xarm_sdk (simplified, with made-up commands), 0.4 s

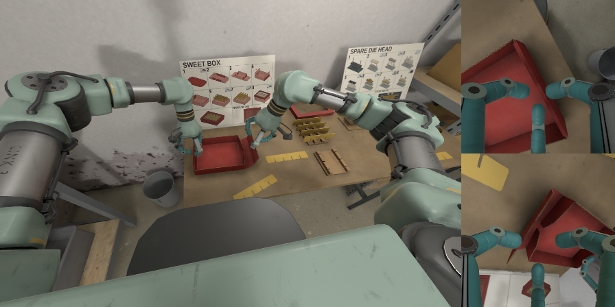R 483 -174 933, 2 34 -94, -1 94 34, 47, tips 0 -32 133, 28 16 132, -27 16 132. L 495 68 891, -30 0 -95, 2 100 0, 24, tips 0 20 133, 18 -10 133, -18 -10 133. Base. Head -10 53. Camera 101 -13 1394, 59 -10 -80, -17 -99 0
right.set_servo_cartesian([482.7, -173.7, 933.1, 160.0, 1.2, -179.9])
right.set_gripper_position(283)
right.move_thumb(0.0, -31.5, 132.8)
right.move_index(27.7, 16.0, 132.5)
right.move_middle(-27.2, 15.6, 132.4)
left.set_servo_cartesian([495.5, 68.0, 890.7, -179.9, -17.4, 178.7])
left.set_gripper_position(145)
left.move_thumb(0.0, 19.6, 132.7)
left.move_index(17.6, -10.3, 132.8)
left.move_middle(-18.0, -9.9, 133.2)
base.move(0.0, 0.0, 0.0)
head.move(-9.8, 53.2)

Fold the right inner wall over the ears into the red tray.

right.set_servo_cartesian([484.2, -215.5, 878.2, 152.7, 0.0, -181.4])
right.set_gripper_position(282)
right.move_index(27.8, 15.9, 132.4)
right.move_middle(-27.3, 15.7, 132.3)
left.set_servo_cartesian([489.2, 9.0, 884.2, -171.9, -1.6, 178.9])
left.set_gripper_position(144)
left.move_thumb(0.0, 20.0, 132.9)
left.move_index(17.9, -10.4, 132.6)
left.move_middle(-18.2, -10.2, 132.9)
base.move(0.0, -0.1, 0.0)
